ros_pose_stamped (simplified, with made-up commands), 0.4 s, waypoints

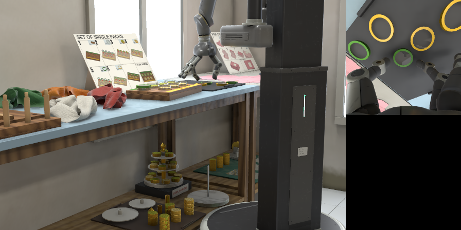R 599 -41 48, -1 -4 -100, 22 97 -4, 67, tips 0 -47 173, 30 124 157, 0 44 175, -30 124 157. Base. Camera -1518 1248 277, 87 -45 -17, -46 -89 -1
pose: {position: {x: 0.5987, y: -0.0409, z: 0.0479}, orientation: {x: -0.112, y: -0.994, z: 0.021, w: 0.003}}
gripper: {position: 0.0670}
thumb: {thumb_x: 0.0000, thumb_y: -0.0466, thumb_z: 0.1733}
index: {index_x: 0.0303, index_y: 0.1245, index_z: 0.1568}
middle: {middle_x: 0.0000, middle_y: 0.0437, middle_z: 0.1750}
ring: {ring_x: -0.0303, ring_y: 0.1244, ring_z: 0.1573}
base: {forward: 0.0000, left: 0.0000, turn_left: 0.000}

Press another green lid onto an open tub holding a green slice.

pose: {position: {x: 0.5980, y: -0.0414, z: 0.0245}, orientation: {x: -0.111, y: -0.994, z: 0.021, w: 0.003}}
gripper: {position: 0.0527}
thumb: {thumb_x: 0.0000, thumb_y: -0.0398, thumb_z: 0.1630}
index: {index_x: 0.0303, index_y: 0.1240, index_z: 0.1573}
middle: {middle_x: 0.0000, middle_y: 0.0359, middle_z: 0.1616}
ring: {ring_x: -0.0303, ring_y: 0.1243, ring_z: 0.1574}
base: {forward: -0.0001, left: 0.0000, turn_left: 0.000}
